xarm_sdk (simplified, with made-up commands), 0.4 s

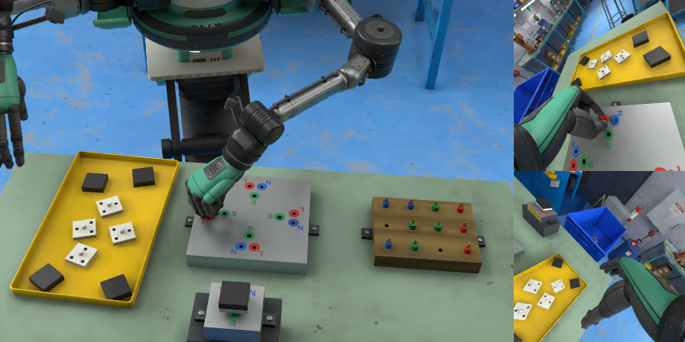R 539 -344 272, 0 0 -100, 100 0 0, 96, tips 15 -12 123, 21 106 124, 4 106 125, -13 107 122, -28 104 102. L 540 -43 50, -1 0 -100, -26 97 1, 1, tips 15 -35 124, 16 -57 125, 7 -45 63, -10 -43 56, -22 -42 51. Base. Camera 1456 -86 997, -73 11 -68, 15 99 0
right.set_servo_cartesian([538.8, -344.0, 272.4, -180.0, 0.0, 90.0])
right.set_gripper_position(850)
right.move_thumb(15.0, -12.0, 123.1)
right.move_index(21.1, 105.6, 124.2)
right.move_middle(4.0, 106.3, 125.3)
right.move_ring(-12.5, 106.7, 121.6)
right.move_little(-28.1, 104.4, 102.2)
left.set_servo_cartesian([540.0, -43.0, 50.2, 179.6, -0.4, -165.1])
left.set_gripper_position(9)
left.move_thumb(14.9, -34.7, 124.3)
left.move_index(16.0, -56.7, 125.2)
left.move_middle(6.6, -44.7, 62.7)
left.move_ring(-10.0, -42.6, 56.0)
left.move_little(-21.8, -41.8, 51.2)
base.move(0.0, 0.0, 0.0)

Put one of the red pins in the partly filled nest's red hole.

right.set_servo_cartesian([538.8, -343.9, 272.4, -180.0, 0.0, 90.0])
left.set_servo_cartesian([540.3, -43.0, 52.6, 179.6, -0.4, -165.1])
left.set_gripper_position(26)
left.move_thumb(14.9, -33.7, 124.3)
left.move_index(15.7, -57.5, 125.5)
left.move_middle(6.6, -44.7, 62.6)
left.move_ring(-10.5, -42.1, 56.4)
left.move_little(-21.5, -41.8, 51.2)
